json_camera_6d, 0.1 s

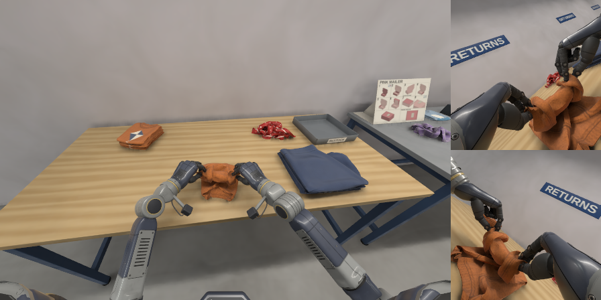R 45 101 624, -42 15 90, -40 -92 -3, 0, tips 15 37 125, 24 50 126, 7 52 126, -10 43 56, -22 42 51. L -101 92 633, 34 12 93, -34 94 0, 0, tips 17 -40 124, 25 -55 125, 6 -47 124, -10 -43 56, -22 -42 51. Base. Head 0 40. Camera 1386, 0 -76 -65
{"right": {"position": [0.045, 0.101, 0.624], "rotation": [-0.816, 0.370, -0.443, -0.400, -0.916, -0.028], "gripper": 0.000, "thumb": [0.015, 0.037, 0.125], "index": [0.024, 0.050, 0.126], "middle": [0.007, 0.052, 0.126], "ring": [-0.010, 0.043, 0.056], "little": [-0.022, 0.042, 0.051]}, "left": {"position": [-0.101, 0.092, 0.633], "rotation": [0.876, 0.313, -0.366, -0.336, 0.942, 0.000], "gripper": 0.000, "thumb": [0.017, -0.040, 0.124], "index": [0.025, -0.055, 0.125], "middle": [0.006, -0.047, 0.124], "ring": [-0.010, -0.043, 0.056], "little": [-0.022, -0.042, 0.051]}, "base": [0.000, 0.000, 0.000], "head": [-0.001, 0.701]}

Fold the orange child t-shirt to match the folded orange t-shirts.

{"right": {"position": [0.045, 0.100, 0.623], "rotation": [-0.816, 0.373, -0.441, -0.400, -0.916, -0.034], "gripper": 0.000, "thumb": [0.021, 0.082, 0.100], "index": [0.017, 0.029, 0.115], "middle": [0.004, 0.031, 0.112], "ring": [-0.010, 0.044, 0.056], "little": [-0.021, 0.041, 0.051]}, "left": {"position": [-0.101, 0.092, 0.633], "rotation": [0.876, 0.313, -0.366, -0.337, 0.942, 0.000], "gripper": 0.000, "thumb": [0.021, -0.078, 0.102], "index": [0.019, -0.035, 0.115], "middle": [0.004, -0.032, 0.113], "ring": [-0.011, -0.043, 0.056], "little": [-0.022, -0.042, 0.051]}, "base": [0.000, 0.000, 0.000], "head": [-0.001, 0.701]}
